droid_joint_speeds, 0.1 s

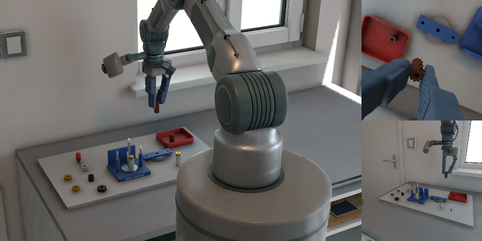R joints 8 61 67 1 52 -17, 718 -98 185, -1 1 -100, -15 99 1, 15. Torso joints 370. Base. Camera -914 680 977, 80 -43 -43, -47 -88 1

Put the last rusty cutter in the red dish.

[0.19, 0.65, -0.91, 0.00, 0.25, -0.19, 0.92, 0.000, 0.000, 0.000, 0.00]
